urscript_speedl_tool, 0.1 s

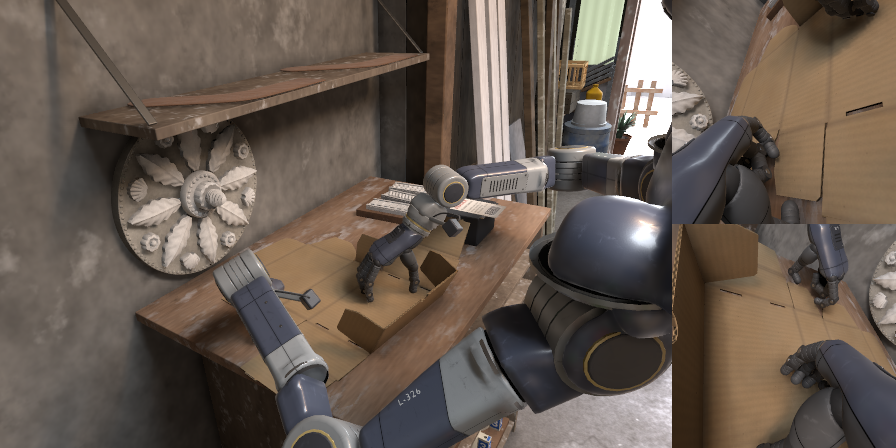R 80 543 825, -1 100 0, -98 -1 -21, 75, tips 15 0 124, 21 91 125, 4 88 124, -12 91 122, -28 93 108. L -163 559 754, -19 97 15, -18 12 -98, 30, tips 15 -16 107, 16 -78 108, 6 -44 74, -10 -40 66, -22 -39 60. Base. Camera 559, -2 42 91, 100 6 0

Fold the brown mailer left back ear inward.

speedl(in_tool([0.000, 0.000, 0.000, 0.00, 0.00, 0.00]), a=5) # right
rq_move(63) # right
set_thumb([0.000, 0.000, 0.000]) # right
set_index([0.000, 0.000, 0.000]) # right
set_middle([0.000, 0.000, 0.000]) # right
set_ring([0.000, 0.000, 0.000]) # right
set_little([0.000, 0.000, 0.000]) # right
speedl(in_tool([0.017, -0.031, -0.019, 0.00, 0.00, 0.00]), a=5) # left
rq_move(174) # left
set_thumb([0.000, 0.000, 0.000]) # left
set_index([0.000, 0.000, 0.000]) # left
set_middle([0.000, 0.000, 0.000]) # left
set_ring([0.000, 0.000, 0.000]) # left
set_little([0.000, 0.000, 0.000]) # left
set_base([0.000, 0.000, 0.00])
